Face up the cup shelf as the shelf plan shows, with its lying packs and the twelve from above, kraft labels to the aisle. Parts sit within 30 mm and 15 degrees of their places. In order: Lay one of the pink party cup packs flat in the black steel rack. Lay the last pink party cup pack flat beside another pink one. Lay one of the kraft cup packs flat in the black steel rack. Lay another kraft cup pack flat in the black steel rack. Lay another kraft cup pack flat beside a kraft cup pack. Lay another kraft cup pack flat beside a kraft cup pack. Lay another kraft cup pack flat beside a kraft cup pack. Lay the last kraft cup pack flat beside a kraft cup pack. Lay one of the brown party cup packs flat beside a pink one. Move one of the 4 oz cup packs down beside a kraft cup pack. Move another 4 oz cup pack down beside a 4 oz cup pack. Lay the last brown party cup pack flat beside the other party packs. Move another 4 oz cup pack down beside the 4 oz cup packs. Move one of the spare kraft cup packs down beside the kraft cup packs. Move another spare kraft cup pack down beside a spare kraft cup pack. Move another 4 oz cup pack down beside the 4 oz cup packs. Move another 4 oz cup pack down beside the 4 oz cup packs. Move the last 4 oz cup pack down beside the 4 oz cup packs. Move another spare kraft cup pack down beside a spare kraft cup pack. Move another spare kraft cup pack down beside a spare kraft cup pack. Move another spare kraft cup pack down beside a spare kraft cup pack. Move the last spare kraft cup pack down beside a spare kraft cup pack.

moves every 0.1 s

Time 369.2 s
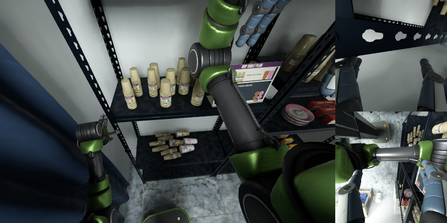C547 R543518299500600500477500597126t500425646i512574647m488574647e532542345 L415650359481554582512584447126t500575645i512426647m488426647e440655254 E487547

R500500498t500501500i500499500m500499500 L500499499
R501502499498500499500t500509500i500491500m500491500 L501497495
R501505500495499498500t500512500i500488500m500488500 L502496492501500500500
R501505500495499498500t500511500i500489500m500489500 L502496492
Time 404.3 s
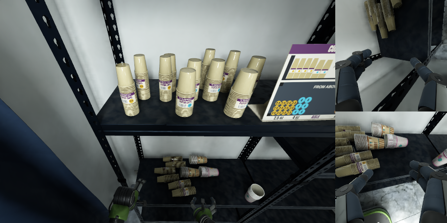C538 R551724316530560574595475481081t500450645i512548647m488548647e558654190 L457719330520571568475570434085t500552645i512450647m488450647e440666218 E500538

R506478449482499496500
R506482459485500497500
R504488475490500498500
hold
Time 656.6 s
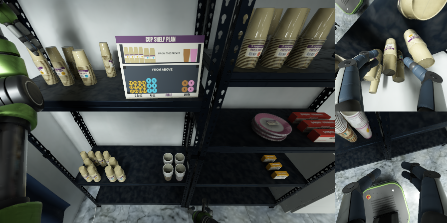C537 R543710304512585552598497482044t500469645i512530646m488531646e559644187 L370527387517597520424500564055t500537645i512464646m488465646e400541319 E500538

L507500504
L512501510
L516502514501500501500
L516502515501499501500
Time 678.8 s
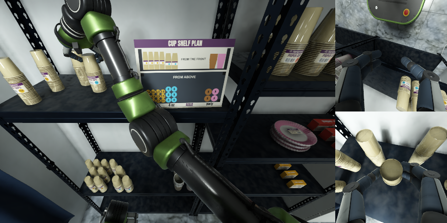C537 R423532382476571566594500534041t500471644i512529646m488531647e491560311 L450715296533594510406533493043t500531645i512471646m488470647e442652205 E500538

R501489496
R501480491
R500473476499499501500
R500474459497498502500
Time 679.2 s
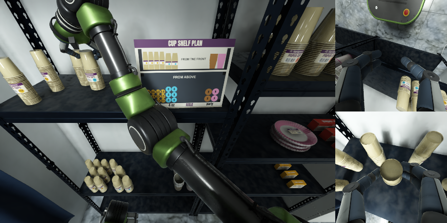C537 R423528380476571566594500534041t500471644i512528646m488531647e491556310 L450715296533594510406533493043t500531645i512471646m488470647e442652205 E500538

R498480444496497503500
R498486436495496504500
R497494432495496504500
R497500431495496503500
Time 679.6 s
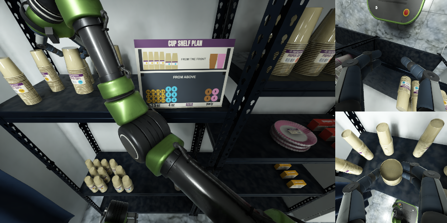C537 R422523363471573562593505537041t500471644i512528646m488531647e485559305 L450715296533594510406533493043t500531645i512471646m488470647e442652206 E500538

R497507431495496503500
R496514433495496503500
R495526440495496503500
R495538448496497502500
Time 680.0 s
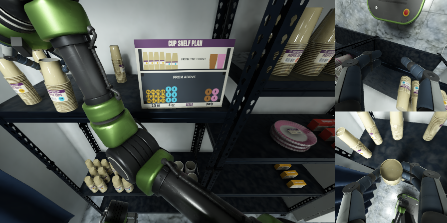C537 R420527338464575556590512542041t500471644i512528646m488531647e479568298 L450715296533594510406533493043t500531645i512471646m488470647e442652206 E500538

R495551461498497501500
R496559472499497500500
R498565482500497500500
R500567487501498499500
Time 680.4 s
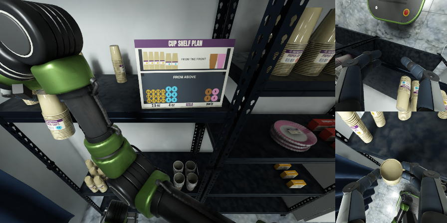C537 R418545328462575554588513545041t500471644i512528646m488530647e478587291 L450715296533594510406533493043t500531645i512471646m488470647e442652206 E500538

R501568491502498499500
R501567494502498499500
R502568496502498499500
R503568499502499499500
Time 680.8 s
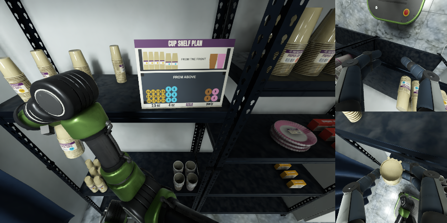C537 R418569325461574555587511547041t500471644i512528646m488530647e484608286 L450715296533594510406533493043t500531645i512471646m488470647e442652206 E500538

R505568502502499498500
R506567506503499498500
R506567509503498499500
R507566512503498499500
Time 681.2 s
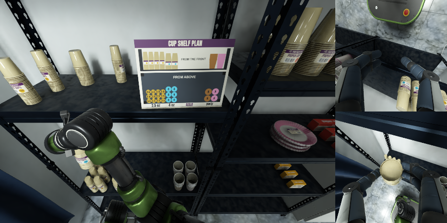C537 R419592327462573556587508549041t500471644i512528646m488530647e494626281 L450715296533594510406533493043t500531645i512471646m488470647e442652206 E500538

R508566516503499499500
R509564519
R510563522502499499500
R511561526502499498500
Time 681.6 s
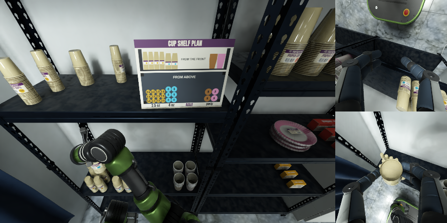C537 R421614334462572558586506550041t500471644i512528646m488530647e506638277 L450715296533594510406533493043t500531645i512471646m488470647e442652206 E500538

R513559530
R514558532501500499500
R514557534501500499500
R515557534
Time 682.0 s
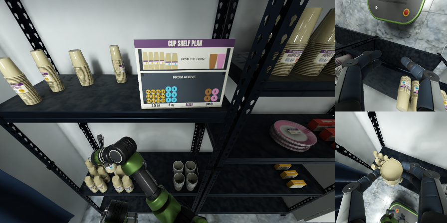C537 R425634345463572559586504551041t500471644i512528646m488530647e515644276 L450715296533594510406533493043t500531645i512471646m488470647e442652206 E500538

R516557533501501499500
R517558531
R516558529
R516559528501500499500
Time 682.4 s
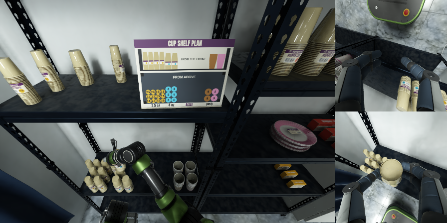C537 R430652354464572559587502550041t500471644i512528646m488530647e522647275 L450715296533594510406533493043t500531645i512471646m488470647e442652206 E500538

R515560526
R514561524501501499500
R512562522
R510562520
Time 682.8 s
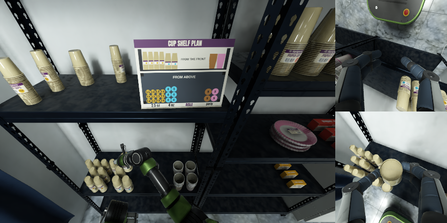C537 R435675365465572560587501549041t500471644i512528646m488530647e526649276 L450715296532594510406533493043t500531645i512471646m488470647e442652206 E500538

R508563517501502500500
R505564514
R502564510501502499500
R499561506500502499500
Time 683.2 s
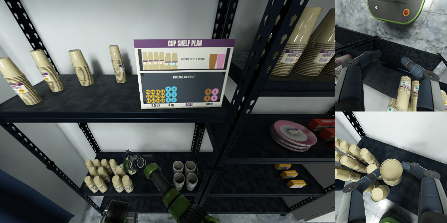C537 R436697370466572561588500548041t500471644i512528646m488530647e525647278 L450715296532594510406533493043t500531645i512471646m488470647e442652206 E500538

R497553501500502499500
R497541498
R498526497500501500500
R500513498500501500500
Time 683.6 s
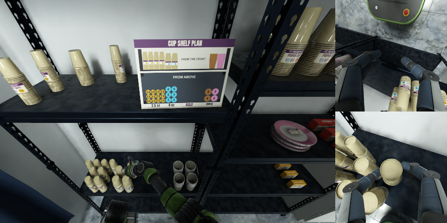C537 R435713370468572562589500546041t500471644i512528646m488530647e522644282 L450715296532594510406533493043t500531645i512471646m488470647e442652206 E500538

hold
hold
R500499499
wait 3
R501499499
hold
R501499500
hold
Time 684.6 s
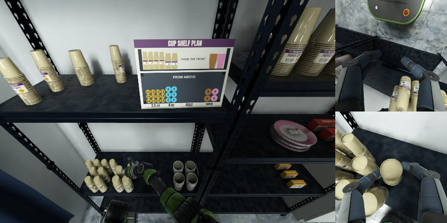C537 R435714370469572562589499546041t500471644i512528646m488530647e521644282 L450715296533594510406533493043t500531645i512471646m488470647e442652206 E500538

hold
hold
R497503497
R493507494501500501500
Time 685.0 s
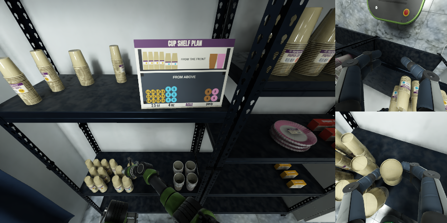C537 R435715370469572562589500546041t500471644i512528646m488530647e521643283 L450715296533594510406533493043t500531645i512471646m488470647e442652206 E500538

R489509492
R488509492501499501500
R490508493
R493507495
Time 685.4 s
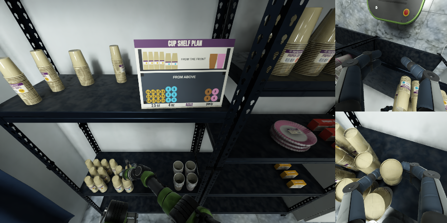C537 R431718368468571562589500546041t500471644i512528646m488530647e518641284 L450715296533594510406533493043t500531645i512471646m488470647e442652206 E500538

R496507496
R498506498t500510498i500491498m500490497
Rt500503499i500497499m500496499
Rt500499500i500501500m500501500
